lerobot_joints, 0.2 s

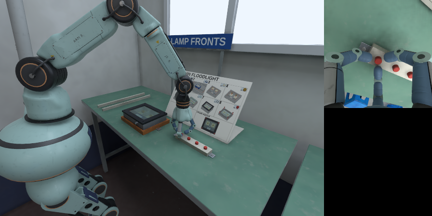R joints 31 45 97 6 32 49, 435 -277 23, 1 -1 -100, 8 -100 1, 26, tips 0 -21 133, 18 10 132, -18 10 132. Torso joints 291. Base. Camera -19 -722 450, 55 73 -41, 80 -61 -1
{"j1.pos": 31.0, "j2.pos": 44.7, "j3.pos": 96.9, "j4.pos": 6.4, "j5.pos": 32.1, "j6.pos": 49.4, "grip.pos": 18, "thumb_x.pos": 0.0, "thumb_y.pos": -21.0, "thumb_z.pos": 132.6, "index_x.pos": 18.2, "index_y.pos": 10.3, "index_z.pos": 132.3, "middle_x.pos": -17.9, "middle_y.pos": 10.5, "middle_z.pos": 132.0, "t1.pos": 290.6, "forward.pos": 0.0, "left.pos": 0.0, "turn_left.pos": 0.0}

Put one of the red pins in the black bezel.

{"j1.pos": 30.9, "j2.pos": 45.4, "j3.pos": 96.9, "j4.pos": 6.5, "j5.pos": 31.5, "j6.pos": 49.3, "grip.pos": 18, "thumb_x.pos": 0.0, "thumb_y.pos": -20.9, "thumb_z.pos": 132.6, "index_x.pos": 17.9, "index_y.pos": 10.1, "index_z.pos": 132.1, "middle_x.pos": -18.1, "middle_y.pos": 10.7, "middle_z.pos": 132.2, "t1.pos": 290.6, "forward.pos": -0.1, "left.pos": 0.0, "turn_left.pos": 0.0}
